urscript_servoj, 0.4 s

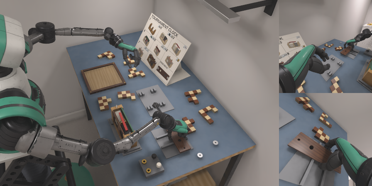R joints 57 20 -56 51 33 -50 32, 673 -182 29, 0 -1 -100, 100 -2 0, 55, tips 15 9 125, 24 79 125, 7 80 125, -10 41 62, -21 39 56. L joints 71 56 -76 71 138 -44 -32, 597 219 207, -6 -63 -78, -88 40 -25, 14, tips 15 -32 124, 24 -61 126, 7 -61 125, -10 -40 66, -22 -39 59. Torso joints 320. Base. Camera 197 -835 1096, 28 66 -70, 92 -39 0
servoj([0.9866, 0.3536, -0.9765, 0.8935, 0.5732, -0.8668, 0.5591]) # right
rq_move(109) # right
set_thumb([0.015, 0.009, 0.125]) # right
set_index([0.024, 0.079, 0.125]) # right
set_middle([0.007, 0.080, 0.125]) # right
set_ring([-0.010, 0.041, 0.062]) # right
set_little([-0.021, 0.039, 0.056]) # right
servoj([1.2370, 0.9721, -1.3291, 1.2419, 2.4104, -0.7725, -0.5530]) # left
rq_move(218) # left
set_thumb([0.015, -0.032, 0.124]) # left
set_index([0.024, -0.061, 0.126]) # left
set_middle([0.007, -0.061, 0.125]) # left
set_ring([-0.010, -0.040, 0.066]) # left
set_little([-0.022, -0.039, 0.059]) # left
set_torso([0.320])
set_base([0.000, 0.000, 0.0000])

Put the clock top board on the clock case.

servoj([0.9930, 0.3724, -0.9689, 0.9382, 0.5763, -0.9028, 0.5638]) # right
rq_move(149) # right
set_thumb([0.016, 0.028, 0.123]) # right
set_index([0.023, 0.070, 0.124]) # right
set_middle([0.006, 0.070, 0.123]) # right
set_ring([-0.010, 0.042, 0.057]) # right
set_little([-0.021, 0.040, 0.052]) # right
servoj([1.2369, 0.9732, -1.3292, 1.2437, 2.4103, -0.7719, -0.5526]) # left
set_ring([-0.010, -0.040, 0.065]) # left
set_little([-0.021, -0.039, 0.059]) # left
set_base([0.000, 0.000, -0.0002])
